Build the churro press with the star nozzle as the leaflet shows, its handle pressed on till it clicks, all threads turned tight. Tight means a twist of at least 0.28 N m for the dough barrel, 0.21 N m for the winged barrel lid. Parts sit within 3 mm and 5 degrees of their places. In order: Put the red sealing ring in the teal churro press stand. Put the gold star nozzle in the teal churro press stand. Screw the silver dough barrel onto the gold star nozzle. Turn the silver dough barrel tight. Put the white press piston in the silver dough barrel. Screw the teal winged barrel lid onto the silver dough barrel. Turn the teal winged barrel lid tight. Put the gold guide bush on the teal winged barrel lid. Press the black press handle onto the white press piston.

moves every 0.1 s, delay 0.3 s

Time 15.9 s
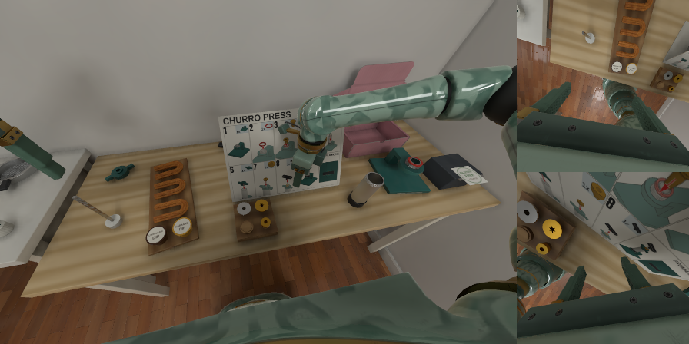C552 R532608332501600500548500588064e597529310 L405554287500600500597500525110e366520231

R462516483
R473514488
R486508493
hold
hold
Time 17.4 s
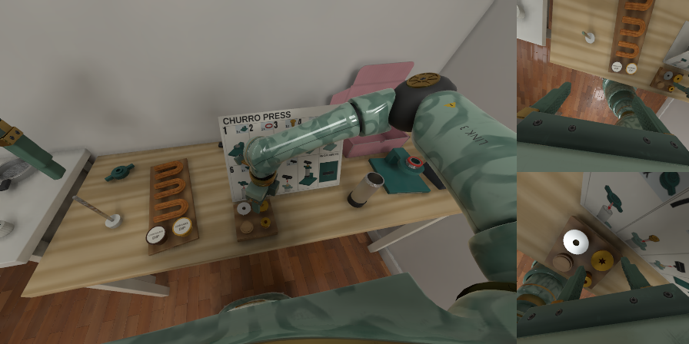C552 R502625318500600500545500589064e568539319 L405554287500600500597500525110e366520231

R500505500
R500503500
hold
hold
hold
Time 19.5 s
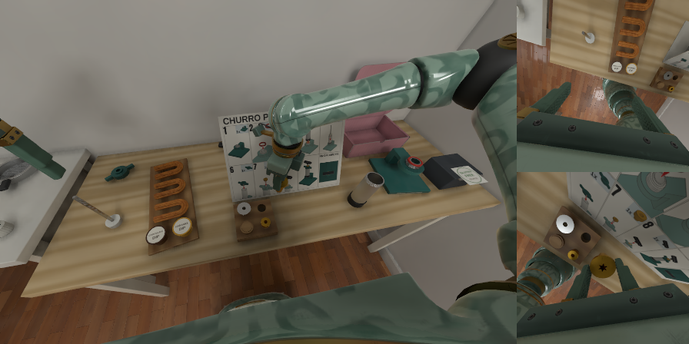C552 R518601324500600500545500589044e587525314 L405554287500600500597500525110e366520231

R561482520500500500500
R562486519
R563490518
R565493518
R565497517
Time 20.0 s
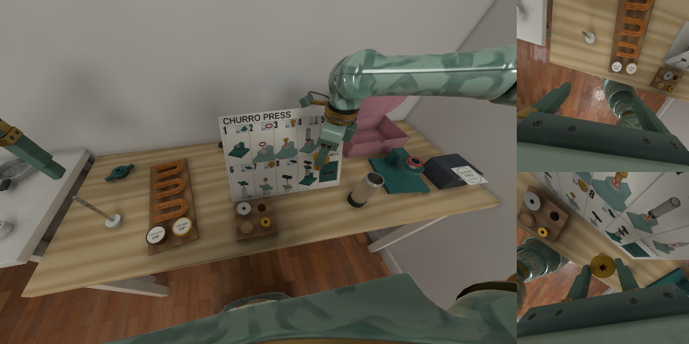C552 R544589335500600500545500589044e610523300 L405554287500600500597500525110e366520231

R565500515
R565503514e515507481
R565506514e511506484
R566508513e509507487
R566511512e506508490
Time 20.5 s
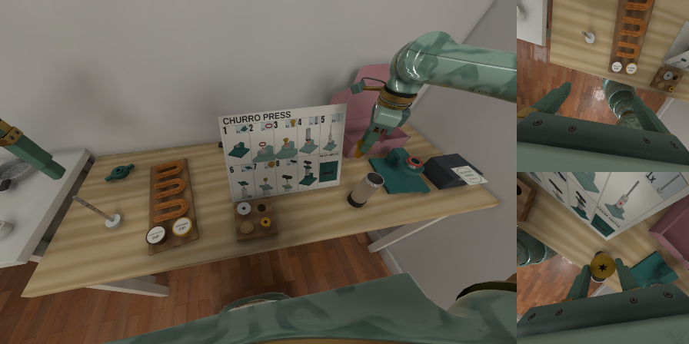C552 R580586345499600500545501589044e623528286 L405554287500600500597500525110e366520231

R565514511
R565516510
R562518509
R558518508
R549517506
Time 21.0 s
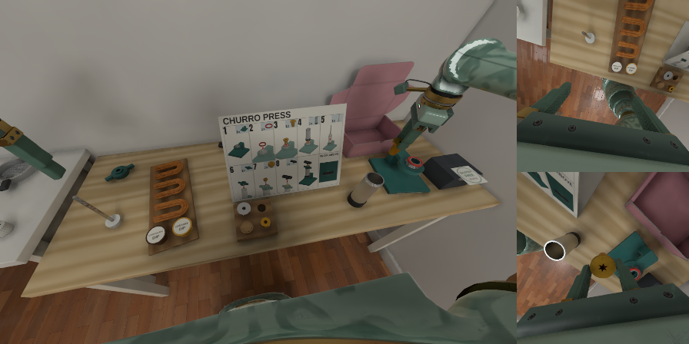C552 R609589351499600500545501589044e627532281 L405554287500600500597500525110e366520231

R537515503
R523510501
R511504500
hold
hold
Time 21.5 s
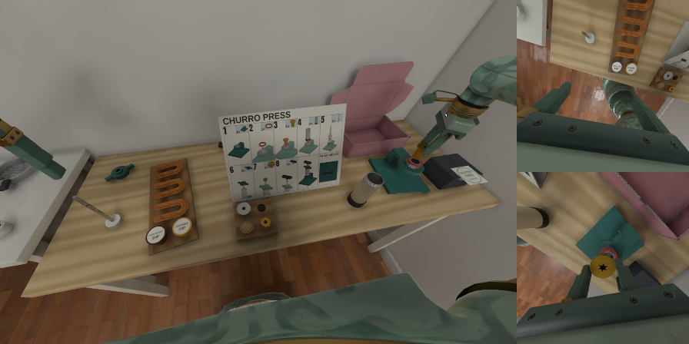C552 R637599356499600499545501589044e624535285 L405554287500600500597500525110e366520231

hold
R500504500
R500509500
R500513500
R500514500
R500515500
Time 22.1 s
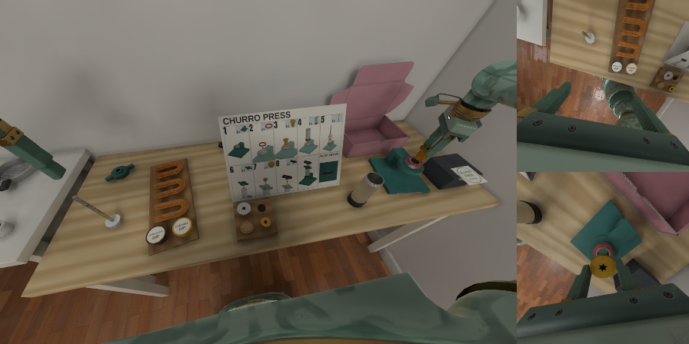C552 R642601356500600500545500589044e624536286 L405554287500600500597500525110e366520231

R500516499
R500515499
R500513500
R500510500e497501503
R500506500
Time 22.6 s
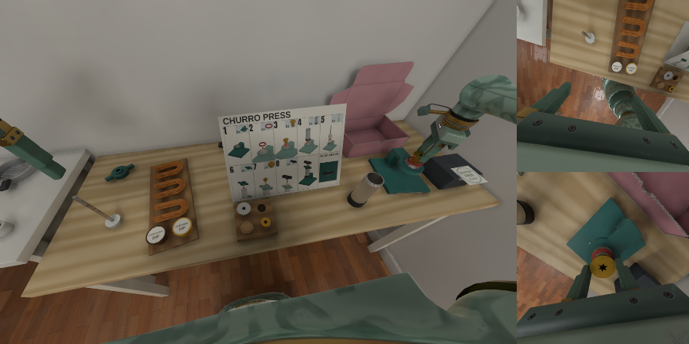C552 R641610356500600500545500589044e623539288 L405554287500600500597500525110e366520231

R500502499
hold
hold
R500499500
hold
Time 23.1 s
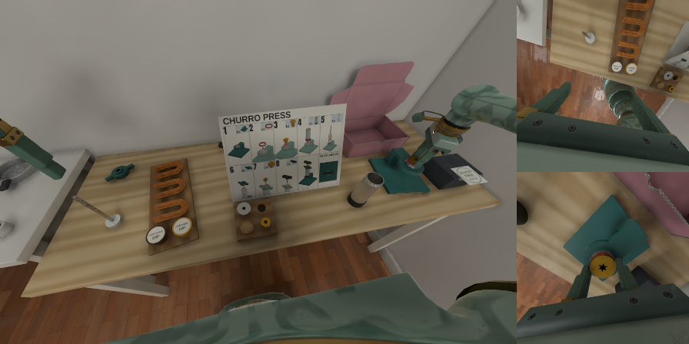C552 R641615356500600500545500589044e622541289 L405554287500600500597500525110e366520231

hold
R500500499500500500514
hold
hold
R500499500
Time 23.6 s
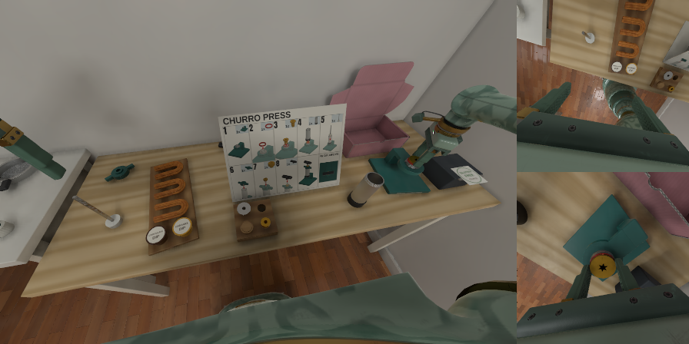C552 R641615356500600500545500589044e622541289 L405554287500600500597500525110e366520231

R500497500
R499484500
R497471500500499500500
R490467501
R486472502500498500500
R489484502
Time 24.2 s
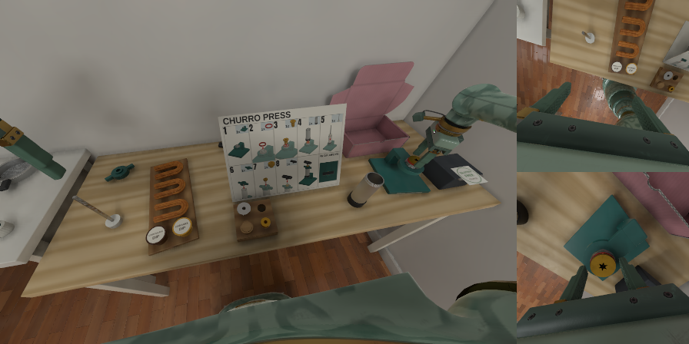C552 R641614356500600500545500589058e622540288 L405554287500600500597500525110e366520231

R496494501
hold
hold
hold
B495496500
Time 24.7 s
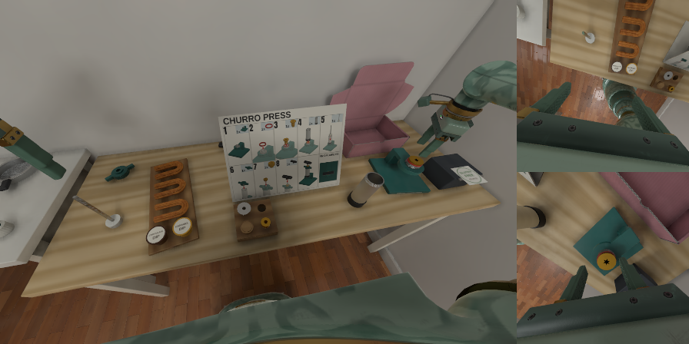C552 R637601357500600500543500590058e624536286 L405554287500600500597500525110e366520231

B486489500
B477481500
B472477500
B472477500
B477480501
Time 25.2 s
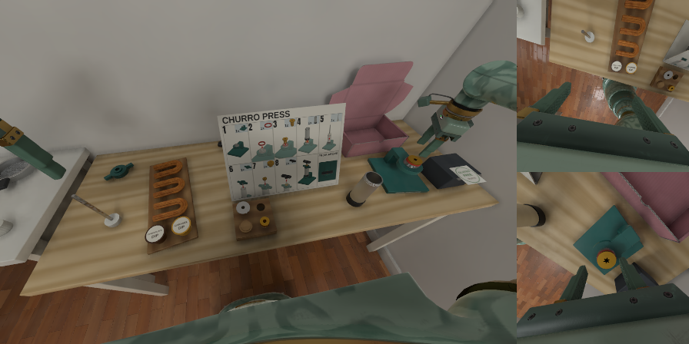C552 R637601357501600499543500590058e625536285 L406555287501600500597499525110e367520230

B485487501
hold
hold
hold
hold
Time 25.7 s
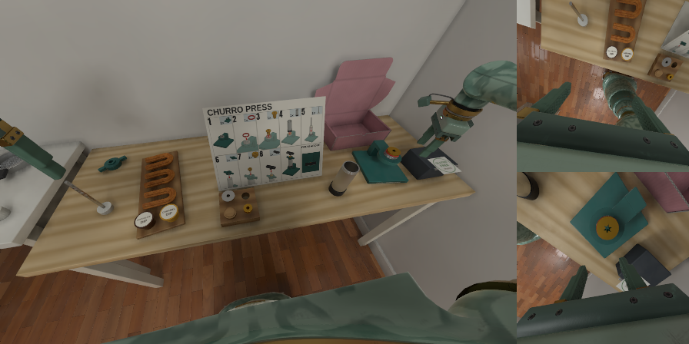C552 R637601357500600500543500590058e623536287 L405554287500600500597500525110e365520231

hold
hold
hold
R486498500500499500522
R472497499500497500500
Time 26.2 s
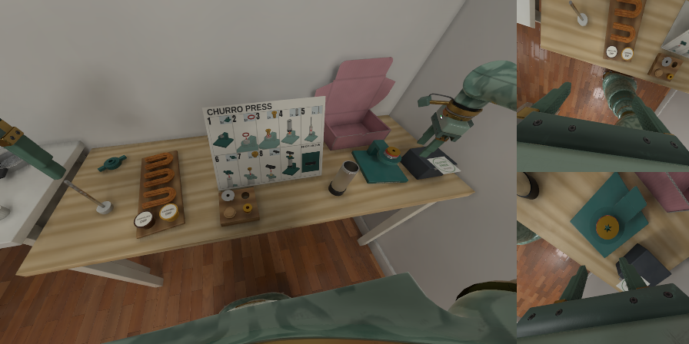C552 R637601357500600500543500590058e624536286 L405554287500600500597500525110e365520231

R456495498500493500500
R444494497500490500500
R437494493500488500500
R436495488500487501500
R437496482499486501500e500495500
